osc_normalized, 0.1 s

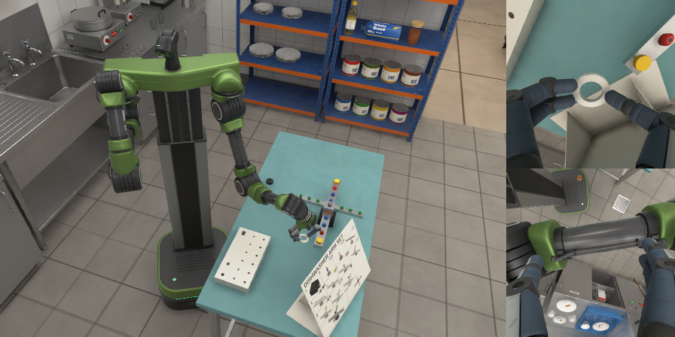R 253 -201 1519, 0 0 -100, 100 0 0, 126, tips 0 -75 146, 12 74 147, -12 74 147. L 513 499 1018, 0 0 -100, -7 100 0, 33, tips 0 26 129, 12 -23 129, -12 -26 130. Base. Camera 1565 55 2451, -72 14 -68, 16 99 3

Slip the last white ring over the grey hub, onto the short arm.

[0.002, 0.000, 0.000, 0.000, 0.000, 0.000, -1.00, 0.000, 0.000, 0.000, 0.000, 0.000, 0.000, 0.000, 0.000, 0.000, -0.125, 0.115, 0.000, -0.001, 0.003, 0.019, 0.52, 0.000, 0.005, 0.007, 0.000, 0.000, 0.000, 0.000, 0.000, 0.000, 0.000, 0.000, 0.000]
